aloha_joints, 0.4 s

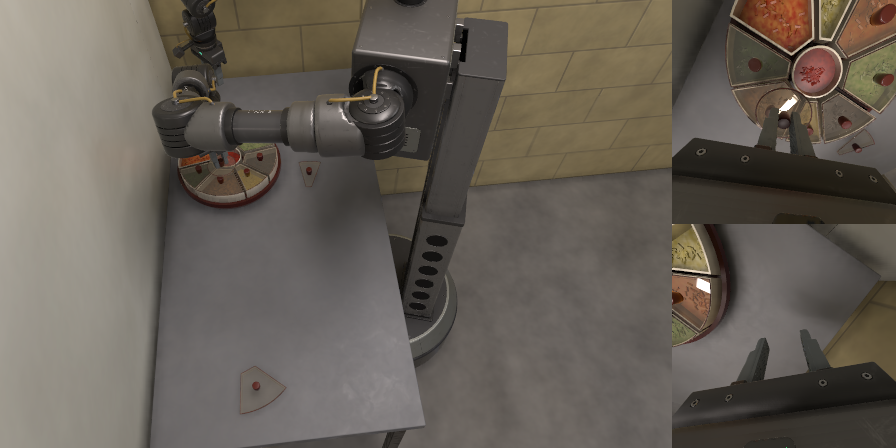R joints 87 16 -120 59 -62 12 80, 630 -241 127, 0 0 -100, 84 -54 0, 44. L joints 82 8 -108 85 -70 -6 -57, 509 73 122, 0 0 -100, -69 -72 0, 16. Torso joints 914. Base. Camera 7 934 1257, 11 -53 -84, -98 -19 0
[1.439, 0.135, -1.893, 1.477, -1.222, -0.103, -0.992, 0.15, 1.512, 0.287, -2.088, 1.036, -1.076, 0.211, 1.391, 0.40, 0.914, 0.000, 0.000, 0.000]

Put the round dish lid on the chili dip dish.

[1.395, -0.065, -1.912, 1.202, -1.198, -0.055, -1.050, 0.00, 1.513, 0.285, -2.088, 1.035, -1.078, 0.212, 1.393, 0.40, 0.914, 0.000, 0.000, 0.000]
